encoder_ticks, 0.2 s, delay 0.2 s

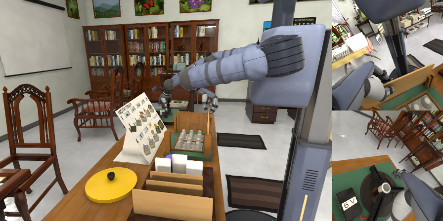R joints 84 32 -123 51 -114 51 -89, 699 -403 83, 0 1 -100, 64 -77 -1, 96, tips 15 -32 111, 21 125 111, 4 125 113, -12 126 109, -30 121 88. L joints 73 -18 -92 62 114 -104 -86, 317 -131 177, -6 31 -95, 100 8 -4, 2, tips 17 -36 125, 24 -53 126, 6 -52 125, -10 -43 55, -22 -42 50. Torso joints 740. Base. Camera 167 881 501, 35 -89 -30, -93 -36 -2
3001,2412,649,2629,754,2627,1040,96,15,-32,111,21,125,111,4,125,113,-12,126,109,-30,121,88,2884,1843,996,2748,3340,870,1071,2,17,-36,125,24,-53,126,6,-52,125,-10,-43,55,-22,-42,50,740,0,0,2048

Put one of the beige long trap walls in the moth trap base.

3000,2411,649,2628,754,2626,1039,96,15,-32,110,21,125,111,4,126,113,-12,126,109,-29,121,88,2884,1844,996,2750,3340,870,1072,4,17,-34,125,24,-55,126,7,-55,125,-10,-42,56,-22,-41,51,740,0,0,2048
